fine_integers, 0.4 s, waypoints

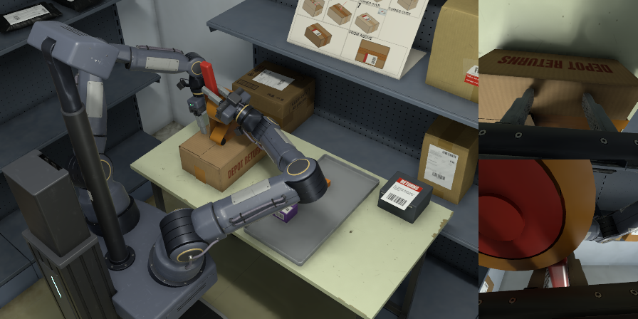R 453 67 315, -8 92 37, -99 -2 -17, 22. L 499 123 118, 0 -22 -98, 100 2 0, 70. Base. Camera -490 -941 1218, 54 52 -66, 66 -75 -5
45330,6706,31546,-10282,7828,12871,2178,49923,12332,11833,20793,21289,-2316,6957,0,0,0

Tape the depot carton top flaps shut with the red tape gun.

39227,6529,31488,-10323,7807,12892,16,49899,12222,11470,20760,21330,-2369,6979,-10,9,1
